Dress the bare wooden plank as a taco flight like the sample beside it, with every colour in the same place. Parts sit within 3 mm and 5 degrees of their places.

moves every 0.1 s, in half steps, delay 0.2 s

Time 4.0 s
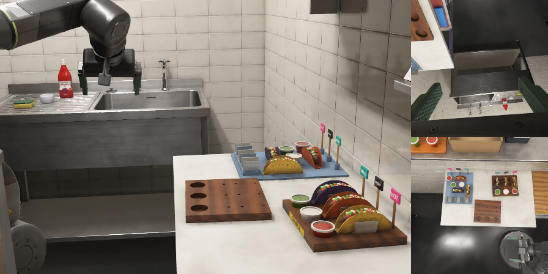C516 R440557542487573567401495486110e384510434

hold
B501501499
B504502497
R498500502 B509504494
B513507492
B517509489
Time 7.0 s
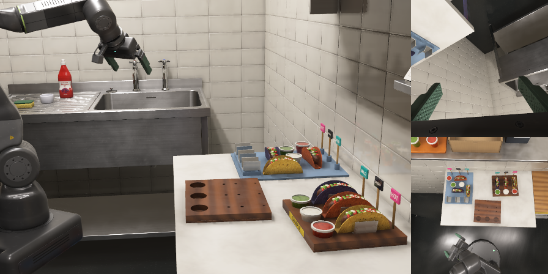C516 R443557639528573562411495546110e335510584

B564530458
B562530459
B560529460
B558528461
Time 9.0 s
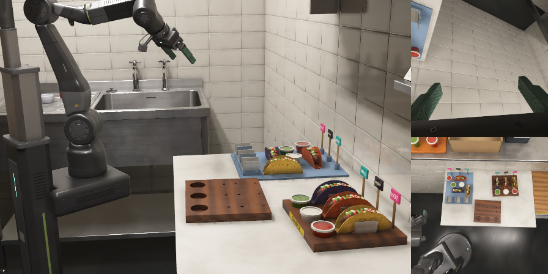C516 R480557697552573545439495579110e358510692

hold
hold
hold
hold
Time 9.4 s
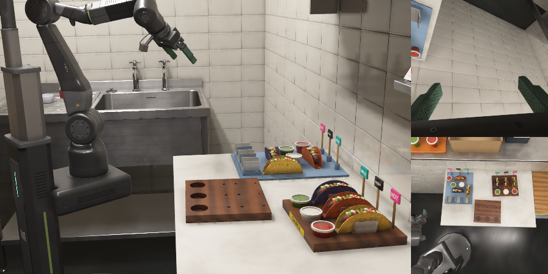C516 R480557697552573545439495579110e358510693

hold
R502500500
R506502499498496498500
R510504499495494494500
R514506497493492491500
R516506495491488491500
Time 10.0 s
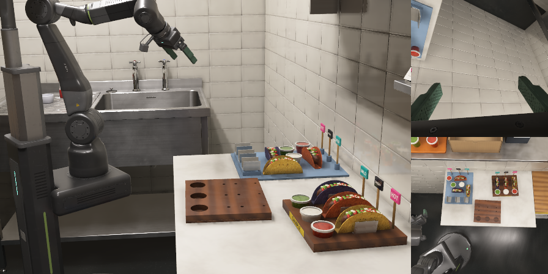C516 R481557697552573545437497578110e359510693

R523508492489486489500
R527510490487484487500
R529514488485482485500
R531516487483480483500
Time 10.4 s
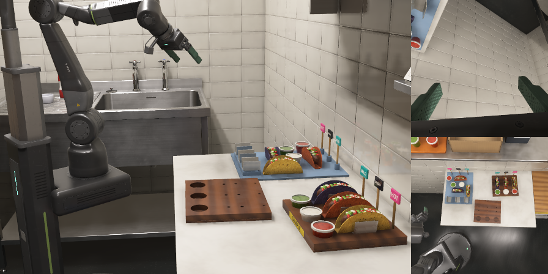C516 R485559695554572544431508572110e364509693

R535518485482478480500
R540518481480476478500
R542522477478474476500
R542524476476474476500
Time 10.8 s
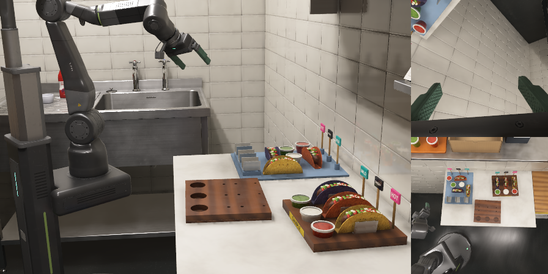C516 R492562692556570544422527557110e372507693

R542526474472474476500
R545528470470472473500
R545530468468472473500
R545532464466472473500
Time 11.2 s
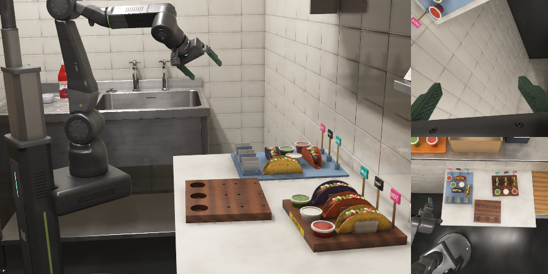C516 R502568686560568542420550533110e382507691

R543536462464472473500
R544538458462472473500
R542540455460472475500
R540542455460472475500
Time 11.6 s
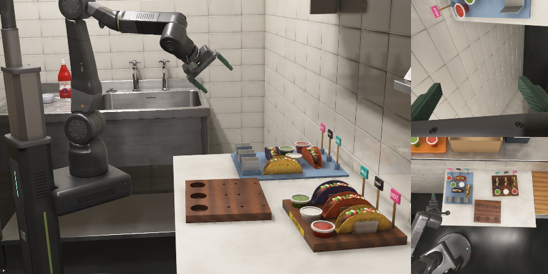C516 R512576678565565538429571501110e393507689

R536544453458474476500
R534544449458474476500
R532546449458474478500
R530548448456476480500
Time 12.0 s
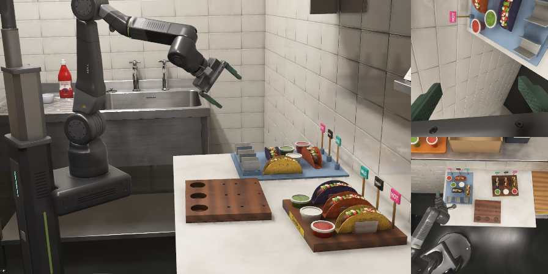C516 R521585667570564532447577464110e405508684

R526546450455478482500
R520546450457478484500
R516548449457478486500
R516548451459480488500
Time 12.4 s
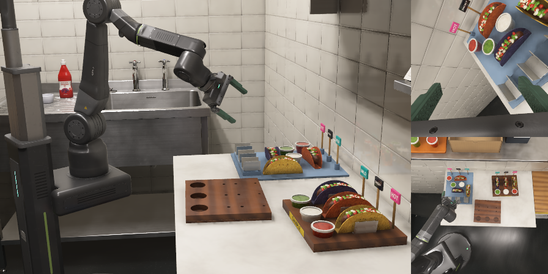C516 R528596655574563525467566432110e415511679

R514544453461480491500
R510542455461482491500
R506542456462484493500
R505540460466484495500
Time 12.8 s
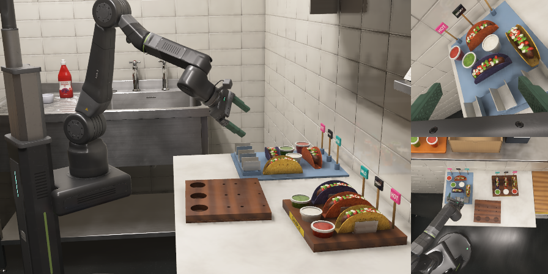C516 R532607644576563518484543411110e423514674

R505536462470486495500
R501532466472488496500
R499530470474488498500
R500526476478490500500
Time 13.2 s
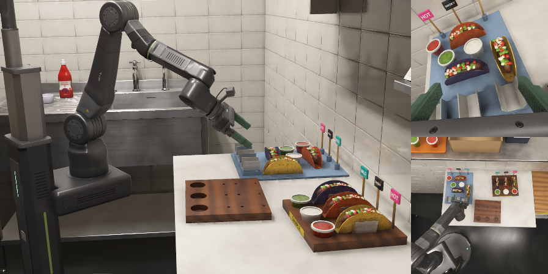C516 R533616635577563511497521402110e429518669

R500522480482492500500
R497516484486494499500
R497512488488494499500
R499508492492496499500
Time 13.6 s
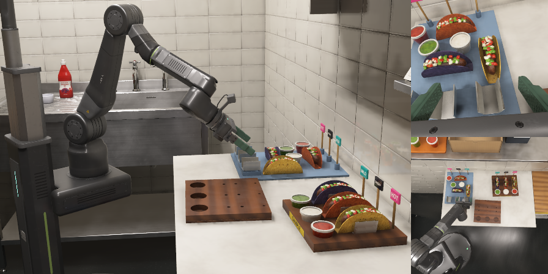C516 R533621630576564506504505400110e432520666

R498504496
hold
hold
hold
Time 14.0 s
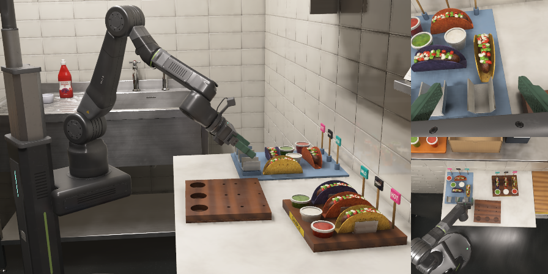C516 R533623628576564505506500400110e432520665

R500498502
hold
R500496504
hold
R498498502
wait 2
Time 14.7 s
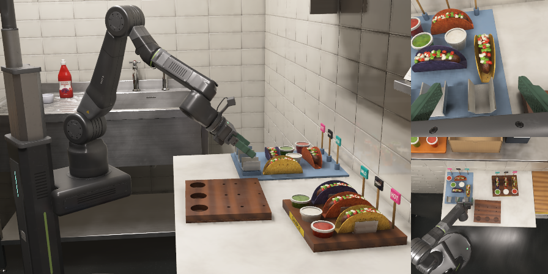C516 R533623628576564505506500400110e432520666

R498502502500500500460
R498504502500500500460
R500508502498500500460
R500512500
R498516500500500500462
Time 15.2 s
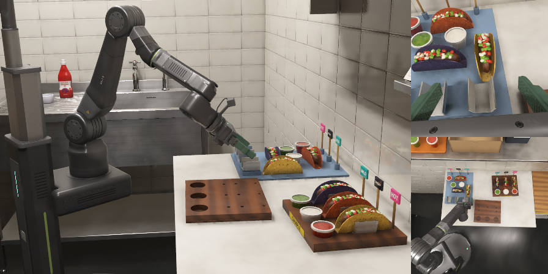C516 R533624628576564505506500400110e433520665

R500520500
R508524503
R518526504
R520526504
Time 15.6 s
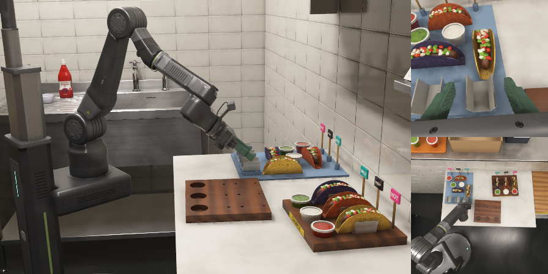C516 R533628628576564505506500400070e436522664

R518524502
R512516501
R508510503
hold
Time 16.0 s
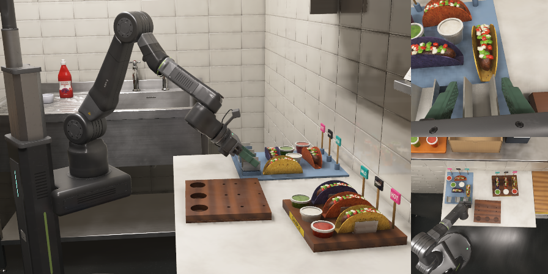C516 R538633628576564505506500400062e441526662

hold
R498498500500500500474
hold
hold
hold
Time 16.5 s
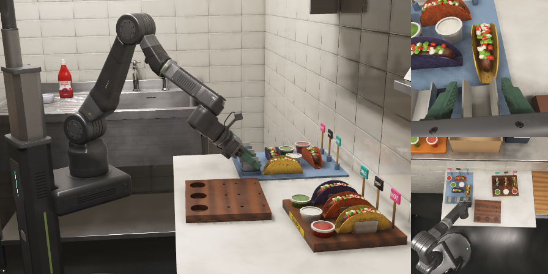C516 R539634629576564505506500400062e441526662

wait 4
R498500502500500500490
hold
R496500502
hold
hold
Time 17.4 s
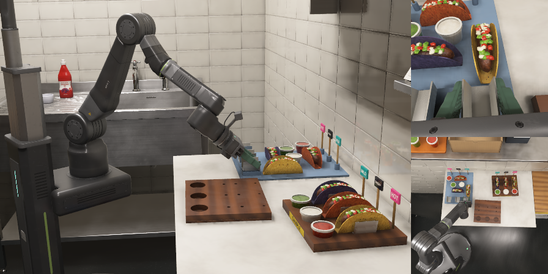C516 R539634629576564505506500400044e441526662

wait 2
R498492502
R498484502
R498474500
R496468496
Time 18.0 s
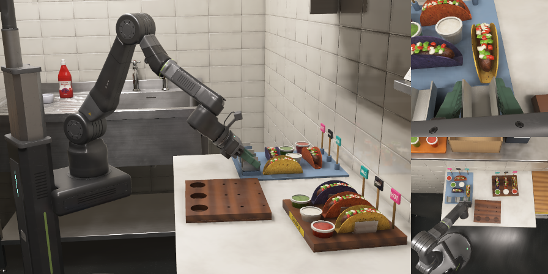C516 R539634629576565505506500400044e441526662

R490470471
R485476443
R479486416500502500500
R474492399
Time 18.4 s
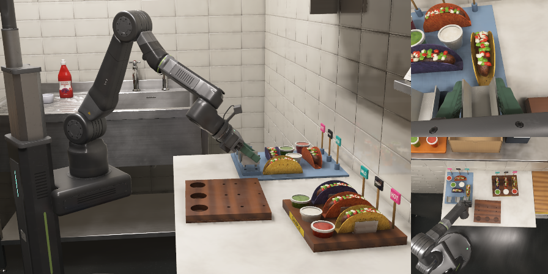C516 R537628624576565505506500400044e438524661

R475496393
R475498393500502500500
R473500393
R473500393498502498500
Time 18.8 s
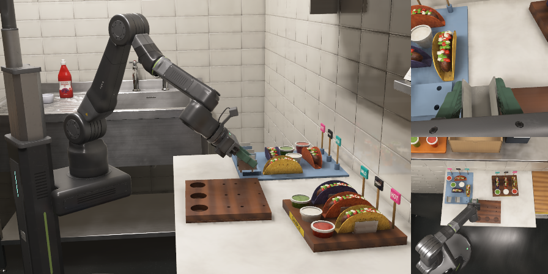C516 R532626602576565504506500400044e437528650

R473502393
R473502395500502500500
R474502399
R476502404498502500500
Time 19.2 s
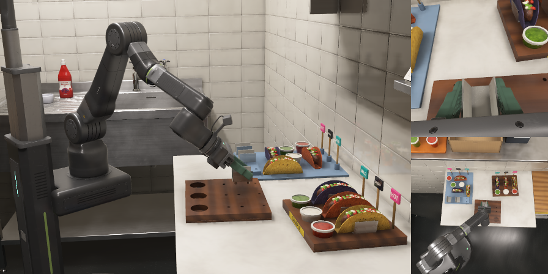C516 R526627578576564504505500400044e436535637

R481504418
R485506437
R489510461500502500500
R494512479
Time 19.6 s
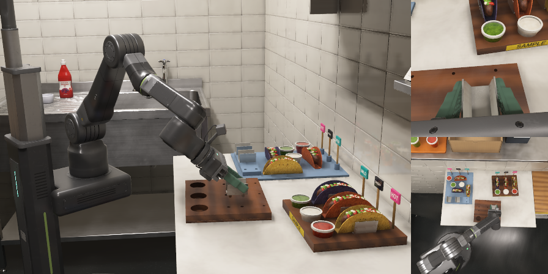C516 R522628558576565503504500400044e435543626

R499506494
hold
hold
hold
